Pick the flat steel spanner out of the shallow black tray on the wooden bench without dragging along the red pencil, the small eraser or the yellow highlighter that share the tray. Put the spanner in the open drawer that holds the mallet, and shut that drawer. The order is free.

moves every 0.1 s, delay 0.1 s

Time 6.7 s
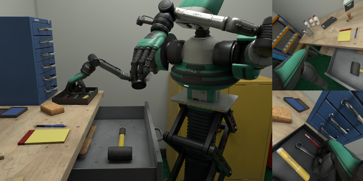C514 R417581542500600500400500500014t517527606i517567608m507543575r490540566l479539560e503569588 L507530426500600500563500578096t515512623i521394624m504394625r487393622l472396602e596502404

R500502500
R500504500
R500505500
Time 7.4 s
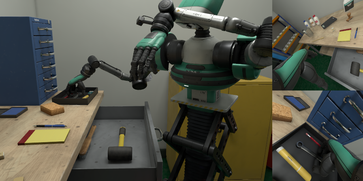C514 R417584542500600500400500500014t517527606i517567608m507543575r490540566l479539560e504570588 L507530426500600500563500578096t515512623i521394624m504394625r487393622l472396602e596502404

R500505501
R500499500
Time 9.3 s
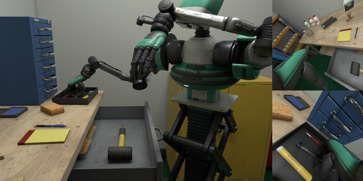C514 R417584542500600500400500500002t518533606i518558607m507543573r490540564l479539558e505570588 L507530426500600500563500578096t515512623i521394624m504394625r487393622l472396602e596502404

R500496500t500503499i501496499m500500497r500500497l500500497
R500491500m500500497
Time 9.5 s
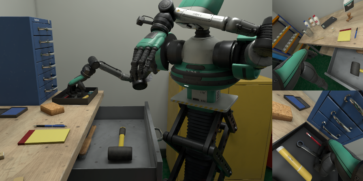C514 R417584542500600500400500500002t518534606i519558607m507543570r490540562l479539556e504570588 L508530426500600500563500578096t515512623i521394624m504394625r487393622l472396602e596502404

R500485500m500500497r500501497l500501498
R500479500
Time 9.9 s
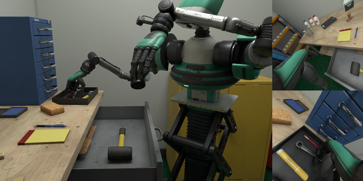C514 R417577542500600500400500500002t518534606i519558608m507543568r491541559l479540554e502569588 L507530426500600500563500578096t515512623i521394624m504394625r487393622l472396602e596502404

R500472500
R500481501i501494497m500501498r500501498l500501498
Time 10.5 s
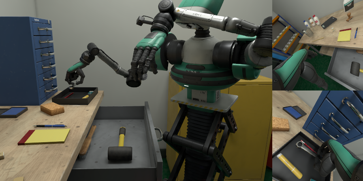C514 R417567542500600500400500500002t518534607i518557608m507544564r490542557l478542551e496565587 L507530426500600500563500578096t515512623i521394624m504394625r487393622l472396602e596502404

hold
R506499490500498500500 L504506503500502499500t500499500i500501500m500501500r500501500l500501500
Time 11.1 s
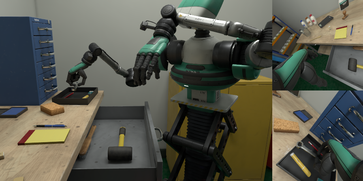C514 R422567531500600500400500491003t518534607i518557608m507545563r489543556l478542551e495565587 L511535429502600502567498574085t515503624i521404625m504403625r488403622l472402606e598505403

R525499451499489499500e485492494 L514524514502507497500t500488500i500511500m500512500r500512500l501507503
R526499451499489499500e482490494 L515527515502508497500t500487500i500511500m500512500r500512500l500511503
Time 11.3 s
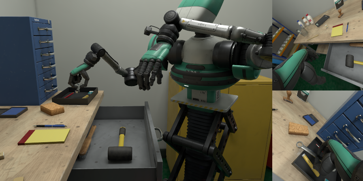C514 R428567521500600501401500484003t518534607i518557608m507545563r489543556l478542551e493563586 L514540432503600503571496570069t515495624i521412626m504410625r488410622l472406607e600507402

R526499451499489500500 L516528516502509497500t500487500i500512500m500512500r500512500l500514501
R526499450499489500500 L517528516502509496500t500489500i500512500m500512500r500512500l500512500
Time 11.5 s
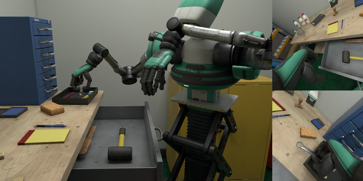C514 R433567510500600501403500476003t518534607i518557608m507545563r489543556l478542551e489561585 L517546436506600504575493566053t515487624i521419626m504418625r488418622l473414610e602509401

R526499450499489499500 L516528515502508496500t500491500i500512500m500512500r500512500l500510499
R526499451500489499500 L516528515502508497500t500492500i500506500m500505500r500505500l500510500
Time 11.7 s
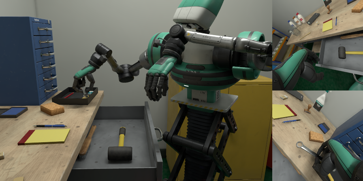C514 R439566500500600500405500468003t518534607i518557608m507545563r489543556l478542551e483557582 L521552439509599504579490561039t515480624i521427626m504426625r488426622l473422609e603513400

R525499451499489500500 L516528516503509497500t500498500i500505500m500505500r500505500l500506500
R524499454499489500500e476485473 L516527515503509497500t500497500m500503500l500504500e508510498
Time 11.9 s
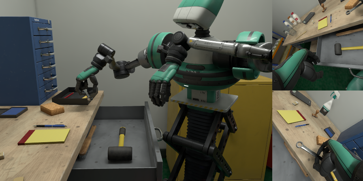C514 R444567489500600501408500460003t518534607i518557608m507545563r489543556l478542551e477551579 L524559442511599505582488555030t515475625i521431626m504430625r488430622l473428609e605516400

R523499455499490499500e483507462 L515526514502508497500t500495499i500505499
R523499453499490499500e489521452 L515526514502508497500t500498500i500501500
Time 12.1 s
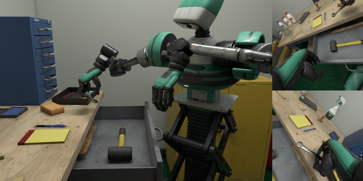C514 R450567480500600501412500453003t518534607i518557608m507545563r489543556l478542551e471547574 L528565446514599506585484550027t515475625i521433626m504432625r488432622l472430609e607518399

R525499450499489500500 L515528515502508497500i500499500
R527499449499488500500 L515530515502508496500
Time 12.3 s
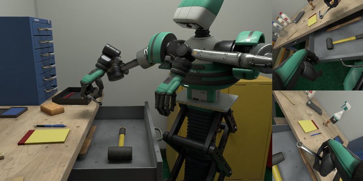C514 R455567469500600501415501447003t518534607i518557608m507545563r489543556l478542551e469552563 L531570449517598507588482544024t515473624i521435625m504433625r488433622l472430609e608520399

R526498450499489500500 L514530514502509496500
R525500451499489500500 L512531512502508497500
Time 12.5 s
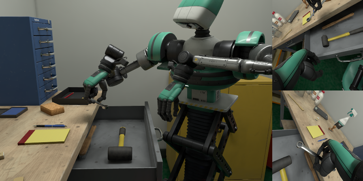C514 R460567458500600501420501440003t518534607i518557608m507545563r489543556l478542551e468556551 L534577452520598507590479538025t515473624i521433625m504433625r488433622l472430609e609524399

R525503451499488500500 L511532511502507498500
R525510453499487500500 L509533509502506498500
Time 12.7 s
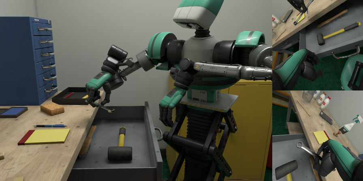C514 R466567448500600501426501433003t518534607i518557608m507545563r489543556l478542551e468558540 L537584455523597507591476533025t515473624i521433625m504433625r488433622l472430609e610527399

R524519456499487500500 L507534508501504499500
R519531464499491500500 L506535506e500515502
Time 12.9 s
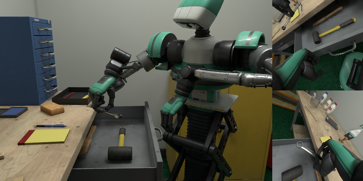C514 R471570438500600501433501426003t518534607i518557608m507545563r489543556l478542551e470560531 L538591456525597507592474528025t515473624i521433625m504433625r488433622l472430609e611531399

R515541472499495500500 L505535505500501500500
R509549482 L503534503
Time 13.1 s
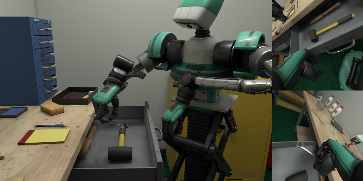C514 R475577430500600501437501422003t518534607i518557608m507545563r489543556l478542551e473562526 L540599458525597507593474528025t515473624i521433625m504433625r488433622l472430609e611534400

R505553490 L501531502
R502556497 L500527501
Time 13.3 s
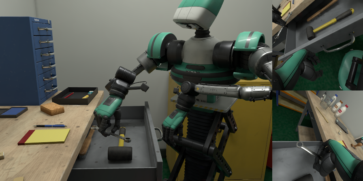C514 R477588426500600501438501421003t518534607i518557608m507545563r489543556l478542551e475566525 L540606458525597507593474527025t515473624i521433625m504433625r488433622l472430609e611538401

R500556501 L500523500
R499553502 L500518500
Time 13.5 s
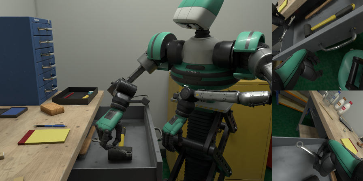C514 R477600426500600501438500422003t518534607i518557608m507545563r489543556l478542551e478569527 L540612458525597507593474527025t515473624i521433625m504433625r488433622l472430609e611541401

R499549502 L500514500
R500538501 L500508500
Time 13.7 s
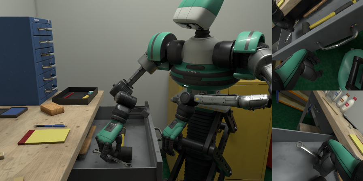C514 R477613426500600501438500422003t518534607i518557608m507545563r489543556l478542551e481574530 L540616458525597507593474527025t515473624i521433625m504433625r488433622l472430609e611544402

R500526501 L500503500e498498500
R500514501
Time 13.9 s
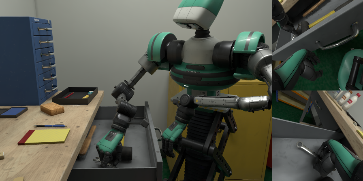C514 R477618426500600500438500422003t518534607i518557608m507545563r489543556l478542551e482575530 L540617458525597507593474527025t515473624i521433625m504433625r488433622l472430609e611545402

hold
hold
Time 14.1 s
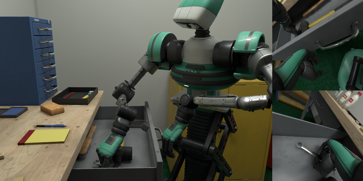C514 R477621426500600500438500422003t518534607i518557608m507545563r489543556l478542551e483575531 L540617458525597507593474527025t515473624i521433625m504433625r488433622l472430609e610544402

hold
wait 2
R500501500
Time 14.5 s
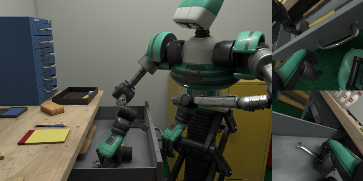C514 R477621426500600500438500422003t518534607i518557608m507545563r489543556l478542551e483575531 L540617458525597507593474527025t515473624i521433625m504433625r488433622l472430609e610544402

R500503500
R500504500
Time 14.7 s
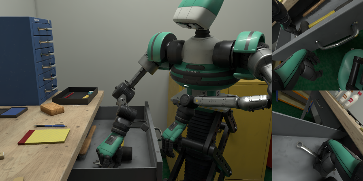C514 R477621426500600500438500422003t518534607i518557608m507545563r489543556l478542551e483575531 L540617458525597507593474527025t515473624i521433625m504433625r488433622l472430609e610544402

R500504500
R500504500
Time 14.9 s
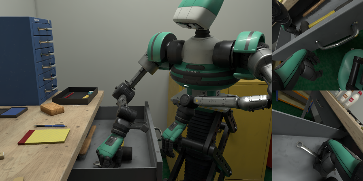C514 R477622426500600500438500422003t518534607i518557608m507545563r489543556l478542551e484576531 L540617458525597507593474527025t515473624i521433625m504433625r488433622l472430609e610544402

R501505500
R501505501
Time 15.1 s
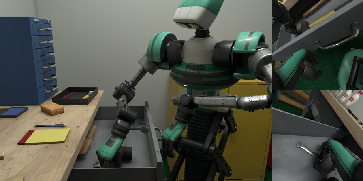C514 R477623426500600500438500422003t518534606i518557608m507545563r489543556l478542551e484576531 L540617458525597507593474527025t515473624i521433625m504433625r488433622l472430609e610544402

R500499500t500503499i501495497
Rm500499501r500500501l500500501
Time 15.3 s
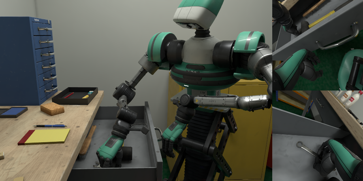C514 R477624426500600500438500422002t518534606i518558608m507545563r489543556l478542551e484576531 L540617458525597507593474527025t515473624i521433625m504433625r488433622l472430609e610544402

R499499500
R500499501t500504498m500499502r500499502l501499502
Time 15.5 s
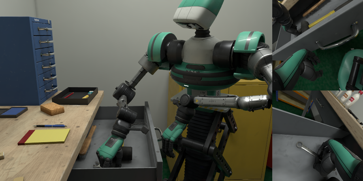C514 R477623426500600500438500422002t518534606i518558608m507545564r490543557l478542551e484576531 L540617458525597507593474527025t515473624i521433625m504433625r488433622l472430609e610544402

hold
Rt500505498i501493497m500501500r500500499l501500500
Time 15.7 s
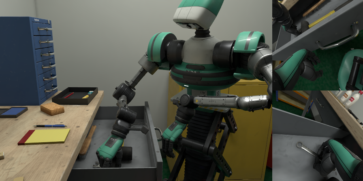C514 R477623426500600500438500422002t518534606i518558608m507544564r490543557l478541552e484576531 L540617458525597507593474527025t515473624i521433625m504433625r488433622l472430609e610544402

Rt500503499i501496498m500501499r500501499
Rt500501500i500499500m500500499
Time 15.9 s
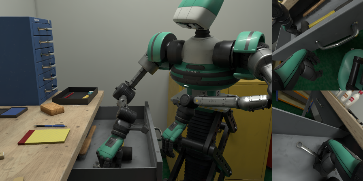C514 R477623426500600500438500422002t517534606i518557608m507545565r490542558l478541552e484576531 L540617458525597507593474527025t515473624i521433625m504433625r488433622l472430609e610544402

R500496500t500499500i500501500m500499500r500500501l499500500
R500488500t500498500i500502500
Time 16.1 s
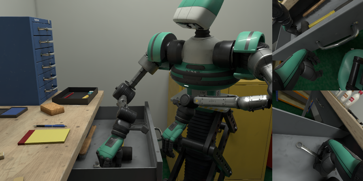C514 R477623426500600500438500422003t517533607i518558608m507544564r490543557l479541552e484576531 L540617458525597507593474527025t515473624i521433625m504433625r488433622l472430609e610544402

R500477500t500498499i500503499 L498500500
R500467500t500495500i499507500m500500504r500500502l501500501 L491500500
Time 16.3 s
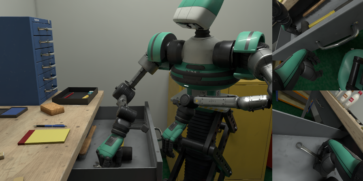C514 R477620426500600500438500422004t517532607i518559608m507544564r490542558l477541552e483575531 L540617458525597507593474527025t515473624i521433625m504433625r488433622l472430609e610544402

R500458500i499507500m500500506r500500503l501498505 L484499500
R500453500m500500506r500498505 L481499500
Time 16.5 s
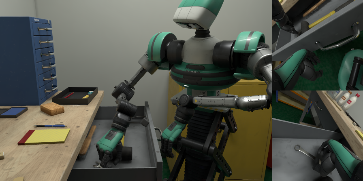C514 R477612426500600500438500422009t517529606i518563608m507544567r490542559l478541553e481573530 L537617458525597507593474527025t515473624i521433625m504433625r488433622l472430609e607544403

R500451500m499500505r500498504l500500503 L479500500
R500451500m499500504r500498503l501500502e489486488 L473500499
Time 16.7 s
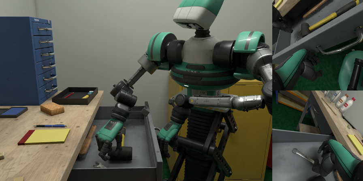C514 R477604426500600500438500422012t517528607i517566608m507544570r490542561l478539556e480572529 L534617458525597507593474527025t515473624i521433625m504433625r488433622l472430609e606544403

R500451500r500500502e489484487 L465500499500500501500
R499451502r500500502l501499502 L460501498499501503500
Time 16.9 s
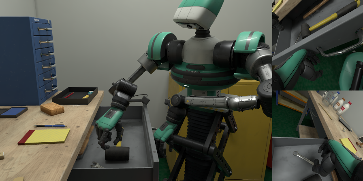C514 R478591426500600500438500422013t517528607i517567608m506543573r490540564l478540558e477568525 L527617458524597507593475527025t515473624i521433625m504433625r488433622l472430609e599545405

R499451505 L460502498498502506500
R499452509r500500501 L465503498497504511500
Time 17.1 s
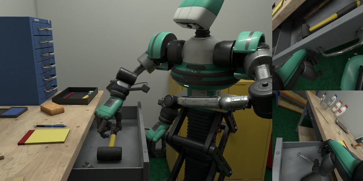C514 R477583426500600500438500422013t517527607i517567608m506544574r490540565l479539558e476566524 L520618458522597507593477527025t515473624i521433625m504434625r488433622l472430609e596545406

R500454513l500500501 L470504498496505514500e494505504
R500460516 L474506498496505516500e498506503
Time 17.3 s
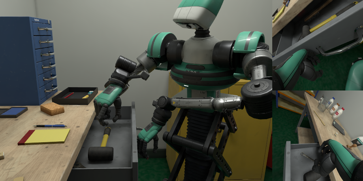C514 R477572428500600500438500422013t517527607i517567608m506544574r490540566l479539559e474563522 L512618457515599504596484525025t515473624i521433625m504434625r488433622l472430609e593547408

R500467517 L474506497497505516500
R499476514 L474505497497505516500
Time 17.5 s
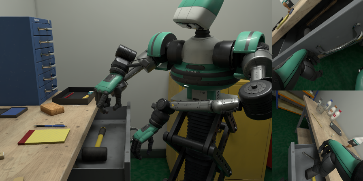C514 R477563432500600500438500422013t517527607i517567608m506544574r490540566l479539560e473561521 L506620456504600501598496521025t515473624i521433625m504434625r488433622l472430609e592548408

R499485509 L474505497497506516500
R499494504 L475505498498506516500m500498500
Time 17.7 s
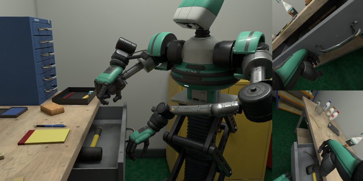C514 R477557435500600500438500422013t517527607i517567608m506544574r490540566l479539560e471558521 L498621455490599498598511516025t515473624i521433625m504435625r488433622l472430609e593552410

L474505498498505516500m500497500
R500500500 L474505498498505517500
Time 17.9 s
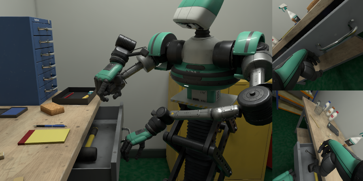C514 R477556436500600500438500422013t517527607i517567608m506544574r490540566l479539560e471558521 L492622455478598497597522512025t515473624i521433625m504435625r488433622l472430609e593556412

L473504498499505517500
L474504498499505516500
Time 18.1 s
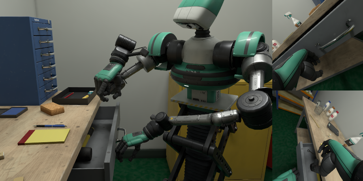C514 R477556436500600500438500422013t517527607i517567608m506544574r490540566l479539560e471558521 L487623454469595497595531509025t515473624i521433625m504434625r488433622l472430609e594558413

L472504498499505514500
L466503499499504509500m500499501e484513518
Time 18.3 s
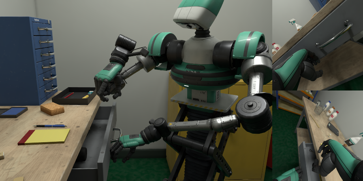C514 R477556436500600500438500422013t517527607i517567608m506544574r490540566l479539560e471558521 L480624454455590498589545504025t515473624i521433625m504433625r488433622l472430609e594565418

L459501499500502505500e471503519
L459500499500500502500
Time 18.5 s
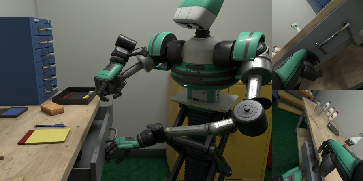C514 R477556436500600500438500422013t517527607i517567608m506544574r490540566l479539560e471558521 L472624453450587499587550502024t515473624i521433625m504435625r488433622l472430609e588566422

L464500499m500496501
L469499499
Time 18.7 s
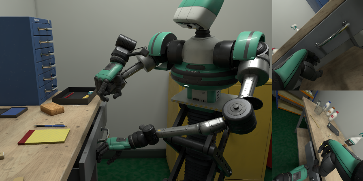C514 R477556436500600500438500422013t517527607i517567608m506544574r490540566l479539560e471558521 L465624453450586499586550502025t515473624i521433625m504434625r488433622l472430609e585566424

L472498499m500498500
L476498500
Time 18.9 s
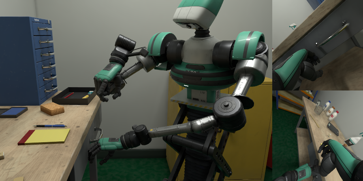C514 R477556436500600500438500422013t517527607i517567608m506544574r490540566l479539560e471558521 L458624453450586499586550502025t515473625i521433625m504433625r488433622l472430609e579565428

L481499500
L490500500
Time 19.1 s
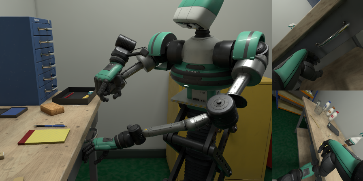C514 R477556436500600500438500422013t517527607i517567608m506544574r490540566l479539560e471558521 L453624453450586499586550502025t515473625i521433625m504433625r488433622l472430609e574564432

hold
Lm500501500
